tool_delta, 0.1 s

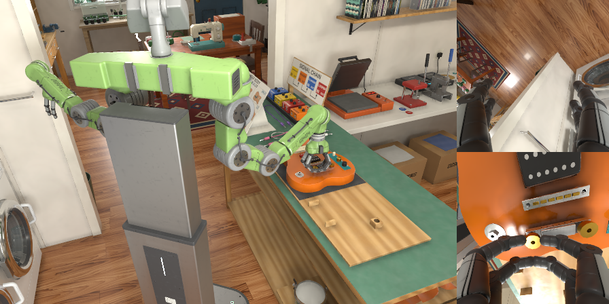R 341 882 1247, 2 99 -14, 99 0 13, 18, tips 19 -16 131, 18 18 131, -18 6 131, -18 -6 131. L -859 661 1596, -6 84 54, -47 45 -76, 126, tips 18 74 147, 18 -74 147, -18 -74 147, -18 74 147. Base. Camera 966, -3 52 85, 100 5 0

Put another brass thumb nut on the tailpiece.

R501497501503500520485t499515491i499477486m500480485r500520485 L500500500 B500500500
